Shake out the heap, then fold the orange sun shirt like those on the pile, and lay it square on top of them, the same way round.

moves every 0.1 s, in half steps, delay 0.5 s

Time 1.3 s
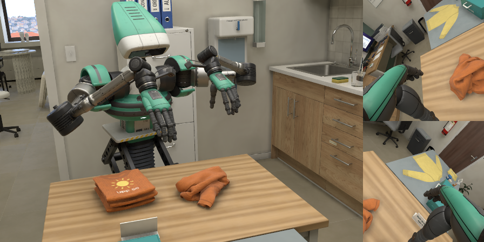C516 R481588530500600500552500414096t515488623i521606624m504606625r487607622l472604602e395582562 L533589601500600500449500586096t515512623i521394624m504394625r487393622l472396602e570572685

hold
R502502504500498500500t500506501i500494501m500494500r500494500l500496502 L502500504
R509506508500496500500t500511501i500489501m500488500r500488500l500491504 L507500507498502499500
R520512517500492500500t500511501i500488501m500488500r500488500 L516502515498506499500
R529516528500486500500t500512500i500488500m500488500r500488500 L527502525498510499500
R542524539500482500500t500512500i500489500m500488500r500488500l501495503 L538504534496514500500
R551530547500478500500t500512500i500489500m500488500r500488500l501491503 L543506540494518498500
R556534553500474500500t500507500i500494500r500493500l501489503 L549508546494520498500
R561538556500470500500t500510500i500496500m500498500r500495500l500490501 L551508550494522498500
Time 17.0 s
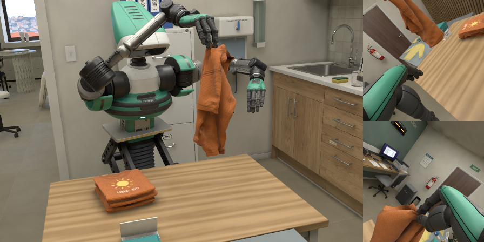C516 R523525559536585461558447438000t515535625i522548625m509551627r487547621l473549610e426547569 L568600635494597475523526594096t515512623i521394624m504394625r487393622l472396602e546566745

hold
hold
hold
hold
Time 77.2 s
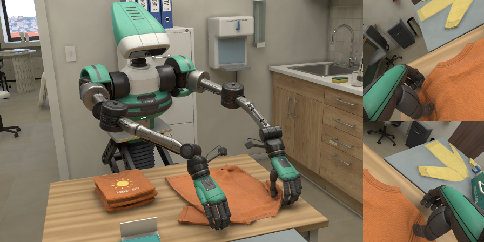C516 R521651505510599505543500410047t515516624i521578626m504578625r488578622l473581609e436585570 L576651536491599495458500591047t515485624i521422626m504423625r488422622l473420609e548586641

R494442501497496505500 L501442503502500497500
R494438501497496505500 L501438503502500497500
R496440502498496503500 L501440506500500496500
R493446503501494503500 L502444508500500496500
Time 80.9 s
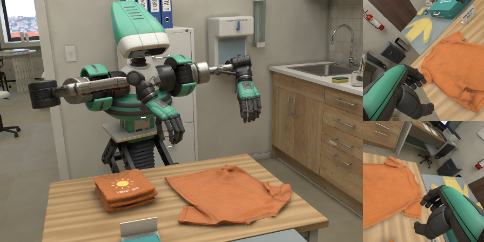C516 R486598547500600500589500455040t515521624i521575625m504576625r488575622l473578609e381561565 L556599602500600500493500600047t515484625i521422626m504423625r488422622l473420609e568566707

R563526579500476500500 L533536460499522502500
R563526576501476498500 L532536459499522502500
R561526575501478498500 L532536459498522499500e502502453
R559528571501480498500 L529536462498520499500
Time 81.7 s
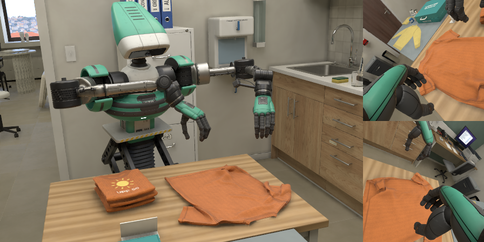C516 R509608575500600500598500482039t515519624i521574625m504574625r488575622l473577609e404562561 L569611586499600500521500598047t515484625i521422626m504423625r488422622l473420609e570568691

R531530537501486498500 L512532477500512500500
R530534534501488498500 L511532479500512500500
R529540533500486500500 L511536479500512500500
R530542531498486499500 L510538480500512500500
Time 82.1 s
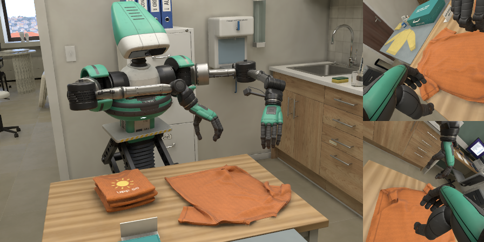C516 R520613588500600500600500496040t515519624i521574625m504574625r488575622l473577609e416564562 L574618579500600500534500594047t515484625i521422626m504423625r488422622l473420609e570570682

R530542531498488499500 L509538479500512500500
R527542532500488500500 L509538479498512499500
R525542528500488500500 L508536481498510499500
R523540524501490498500 L506534483500510500500
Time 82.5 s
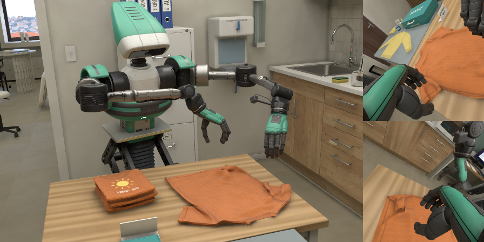C516 R527620595500600500600500505040t515519624i521574625m504574625r488575622l473577609e424567564 L577625574500600500542500591047t515484625i521422626m504423625r488422622l473420609e568574674

R521536523501492498500 L507532485501508498500
R517530521500492500500 L506526487501508498500
R514526516498492499500 L504522491500506500500
R510520511 L503516492
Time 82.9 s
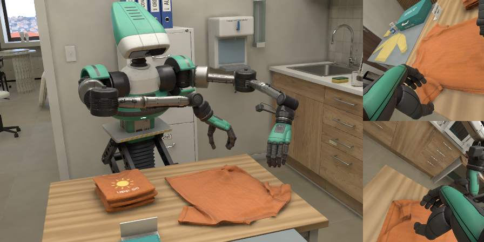C516 R533629601499600500599501515040t515519624i521574625m504574625r488575622l473577609e432572567 L579633570500600500550501587047t515484625i521422626m504423625r488422622l473420609e566578667

R506512506 L500510496500502500500
R502504504 L501504498
hold
hold
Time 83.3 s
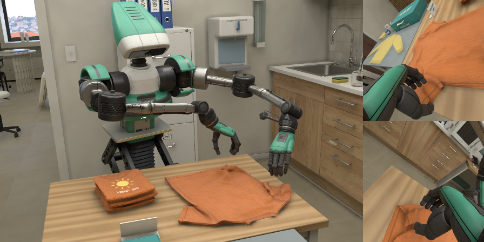C516 R537636605499600500598500520040t515519624i521574625m504574625r488575622l473577609e435575569 L580639567500600500554500584047t515484625i521422626m504423625r488422622l473420609e563581662

hold
hold
R500502500500498500500 L498502499
R500506500 L499504497
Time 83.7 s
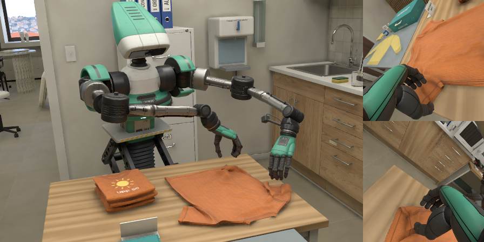C516 R538639607500600500598500522040t515519624i521574625m504574625r488575622l473577609e437577570 L581641566500600500556500583047t515484625i521422626m504423625r488422622l473420609e562582659

R502512501 L500510496
R503518499500498500500 L502514497500498500500
R503522499500496500500 L500522496
R503526499500496500500 L502524494498496499500
R502528501500496500500 L501526491
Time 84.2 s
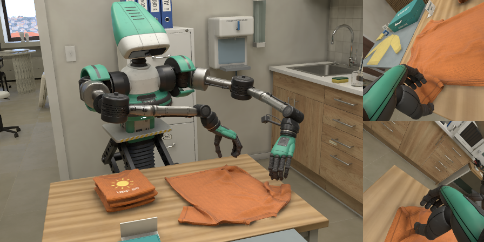C516 R538639607500600500597500523040t515519624i521574625m504574625r488575622l473577609e437577570 L580642566500600500556500583047t515484625i521422626m504423625r488422622l473420609e562582659

R503528499500496500500 L503526492500496500500
R503526502500496500500 L502526494
R503526502500496500500 L502526494500498500500
R503524499500496500500 L502522494501498498500
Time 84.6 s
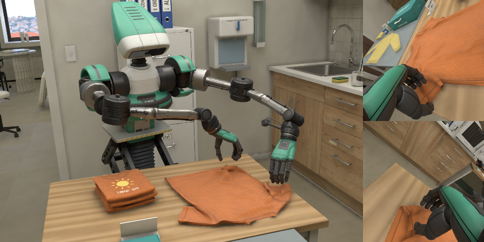C516 R539643607500600500597500525040t515519624i521574625m504574625r488575622l473577609e438580570 L581646565500600500555500584047t515484625i521422626m504423625r488422622l473420609e560585656

R501520498 L502518494
R501514498500498500500 L502518497501498498500i500499500
R503510499 L503520499
L503520499i500497500m500498501
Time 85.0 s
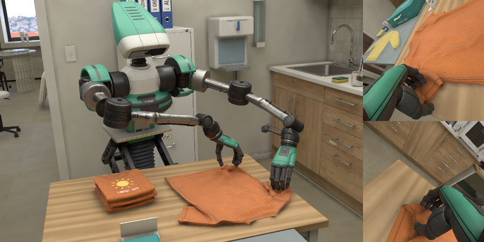C516 R540649607500600500596500528040t515519624i521574625m504574625r488575622l473577609e439583572 L581651563500600500553500585047t515484625i521422626m504423625r488422622l473420609e558587653

Lm500497501
Li499496501
Li499495501m500495502
Li499494501
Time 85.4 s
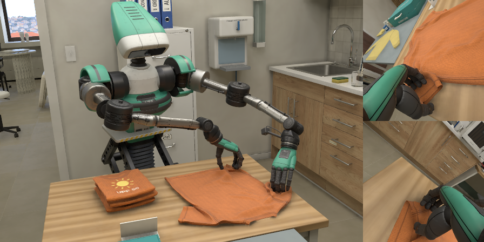C516 R540652607500600500596500529040t515519624i521574625m504574625r488575622l473577609e439584572 L581652562500600499552501585045t515485624i521425625m504424625r488422622l473420609e556588651

R502502497 Lm499495502
R503502495 Li500494501m499494502
R504504493e503492499 Li500494501
Re503490499 Li500494501m499494502e499498497
Li500494501
Lm499494502
Li500494501
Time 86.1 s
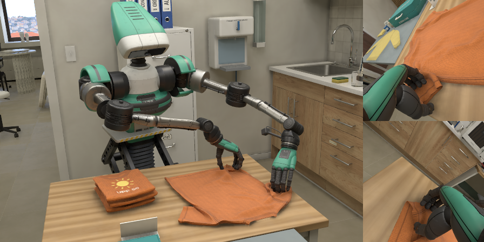C516 R540652607500600500596500529040t515519624i521574625m504574625r488575622l473577609e440585572 L581652562499600498552502585045t515485624i521424625m504424625r488422622l473420609e556588651

Rt500505500i500495500m500495500r500495500l500496500 L501518503503500499500t500494500i500503500m500503501r500505500l500505500
L501518503499500502500i500505500m500504500
R501504498i500495500r500495500l500496500 L501516503495500504500i500505500m500505500r500505500l500505500
Rt500503500i500495500m500495500r500495500l500496500 L502512504494500506500t500495500i500506500m500505500r500505500l500505500
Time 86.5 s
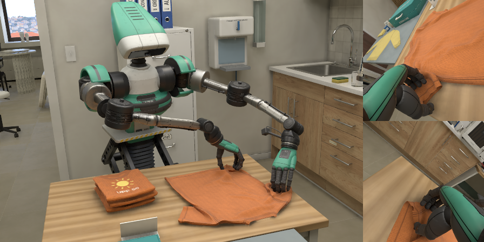C516 R540653607500600500596500529040t515519624i521574625m504574625r488575622l473577609e440584572 L582652562499600498552502586047t515485624i521423625m504423625r488422622l473420609e557588651

R503504499t500503500i500495500r500495500l500496500 L502512504494500506500i500506500m500505500r500505500l500505500
Rt500503500i500495500m500495500r500495500l500495500 L501512503495500504500t500495500i500506500m500505500r500505500l500505500
Rt500503500i500495500m500495500r500495500l500495500 Lt499495500i500506500m500505500r500505500l500505500
Rt500504500i500495500m500495500r500495500l500495500 Lt499495500i500506500m500505500r500505500l500505500
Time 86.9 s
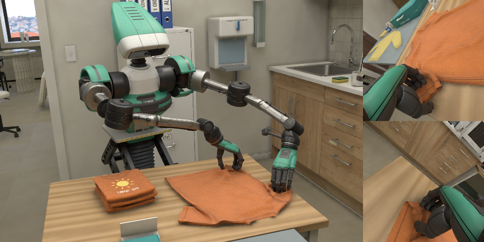C516 R540653607500600500596500529031t515523624i521570625m504570625r488570622l473573609e440584572 L582652562498600496552504585042t515482625i521425626m504425625r488426622l472424609e557588652

Ri500495500m500495500r500495500l500494500 Lt500494500i500506500m500505500r500505500l500505500
Rt500504500i500495500m500495500r500495500l500494500 L498514499t500493500i500506500m500505500r500505500l500505500
Rt500504500i500495500m500495500r500495500l500494500 Lt500492500i500506500m500505500r500505500l500505500
Rt500504500i500495500m500495500r500495500l500494500 Lt500491499i500506500m500505500r500505500l500505500
